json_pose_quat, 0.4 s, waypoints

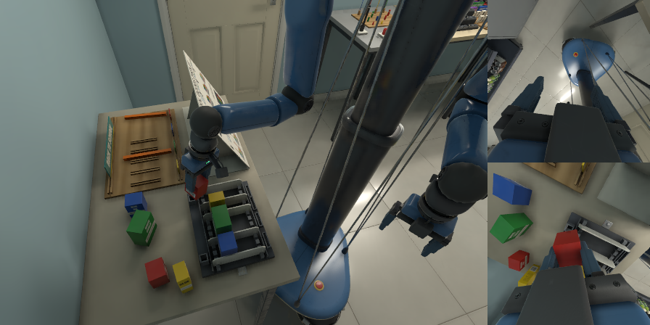R 366 -295 132, 16 -11 -98, -99 -3 -16, 43. L 150 223 153, 0 0 -100, 0 -100 0, 94. Base. Camera 645 98 762, -51 -41 -76, -65 76 3
{"right": {"position": [0.366, -0.295, 0.132], "rotation": [0.015, -0.710, 0.698, -0.097], "gripper": 0.043}, "left": {"position": [0.150, 0.223, 0.153], "rotation": [0.000, -1.000, 0.001, 0.000], "gripper": 0.094}, "base": [0.000, 0.000, 0.000]}

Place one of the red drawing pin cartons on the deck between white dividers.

{"right": {"position": [0.329, -0.279, 0.129], "rotation": [0.004, -0.514, 0.858, -0.023], "gripper": 0.041}}
